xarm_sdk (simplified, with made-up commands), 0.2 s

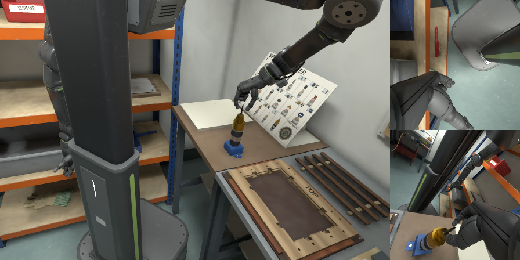R 232 -316 990, -2 2 -100, -32 95 2, 11, tips 12 23 105, 12 56 105, 5 36 59, -8 34 53, -19 34 48. L -111 272 625, -81 -5 -58, -56 -18 81, 81, tips 13 10 103, 18 -89 104, 3 -90 105, -11 -90 102, -24 -88 86. Base. Camera -521 -512 1375, 75 37 -55, 49 -87 9
right.set_servo_cartesian([232.4, -316.4, 990.5, 178.6, -0.6, -161.6])
right.set_gripper_position(115)
right.move_thumb(12.4, 22.7, 104.8)
right.move_index(12.4, 56.4, 105.1)
right.move_middle(5.4, 36.0, 59.3)
right.move_ring(-8.1, 34.3, 53.0)
right.move_little(-18.5, 33.5, 48.3)
left.set_servo_cartesian([-111.2, 272.5, 624.7, 125.8, 6.9, -81.4])
left.set_gripper_position(850)
left.move_thumb(12.6, 10.5, 103.3)
left.move_index(17.7, -89.1, 104.2)
left.move_middle(3.4, -89.6, 105.2)
left.move_ring(-10.5, -90.1, 102.1)
left.move_little(-23.7, -87.9, 85.7)
base.move(0.0, 0.0, 0.0)

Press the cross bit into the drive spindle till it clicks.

right.set_servo_cartesian([232.1, -316.3, 997.6, 178.6, -0.6, -161.6])
right.set_gripper_position(109)
right.move_thumb(12.6, 23.3, 104.0)
right.move_index(12.5, 55.3, 105.1)
right.move_middle(5.4, 36.3, 60.6)
right.move_ring(-8.1, 34.3, 54.8)
right.move_little(-18.0, 33.5, 49.2)
left.set_servo_cartesian([-111.4, 272.5, 624.6, 125.7, 6.8, -81.4])
left.move_thumb(12.6, 10.4, 103.3)
left.move_index(17.7, -89.0, 104.2)
left.move_middle(3.4, -89.5, 105.2)
left.move_little(-23.6, -87.9, 85.7)
base.move(-0.1, 0.0, 0.0)
